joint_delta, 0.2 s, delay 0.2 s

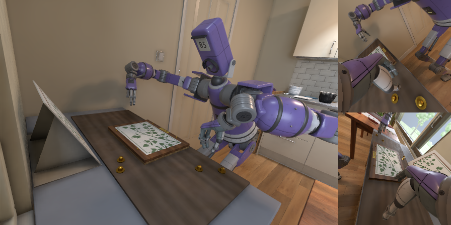R joints 142 79 -96 97 123 -76 -53, 481 -332 130, 0 0 -100, 36 93 0, 96, tips 15 -11 123, 24 105 124, 6 105 125, -10 40 66. L joints 119 85 -78 126 122 -71 -56, 372 229 83, 1 -1 -100, 5 100 -1, 23, tips 15 -28 124, 24 -66 125, 6 -66 125, -10 -40 66. Torso joints 254. Base. Camera 838 597 383, -54 -79 -30, -84 54 11

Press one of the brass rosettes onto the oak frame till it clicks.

R500500500500499500500500t500500500i500500500r500500500 L451580484459521471347501t500500500i500500500m500500500r500499500 B500500500
